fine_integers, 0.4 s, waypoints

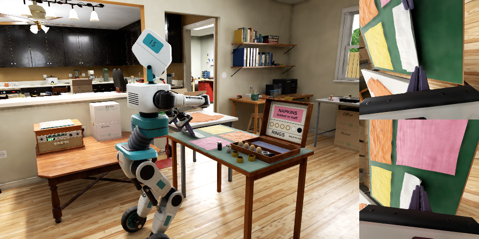R 465 85 38, 54 -2 -84, -84 3 -54, 2. L 471 275 37, 54 -2 -84, -84 3 -54, 2. Base. Camera -656 -1470 578, 53 82 -21, 84 -54 -2
46521,8537,3780,-18634,19379,-5674,211,47130,27478,3672,-18700,19301,-5669,185,0,0,0

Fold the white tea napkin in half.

44589,8587,2139,-18117,18817,-6439,317,45254,27548,2049,-18193,18785,-6330,287,14,4,-1
